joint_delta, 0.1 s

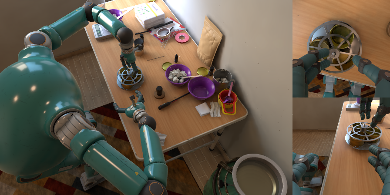R joints 56 92 -44 139 -50 21 -158, 353 -81 102, 4 90 -43, 100 -4 -1, 103, tips 0 -61 145, 12 60 147, -12 60 147. L joints 111 53 -63 115 -93 98 2, 461 69 102, 1 1 -100, 9 -100 -1, 42, tips 0 30 145, 12 -30 147, -12 -28 146. Torso joints 231. Base. Camera 163 -665 1030, 25 49 -84, 85 -52 -5

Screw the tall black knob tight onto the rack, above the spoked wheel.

R500500500500500500500501t500499500i500500500m500500500 L520458497450499509580519t500510500i500491500m500490500 B500500500
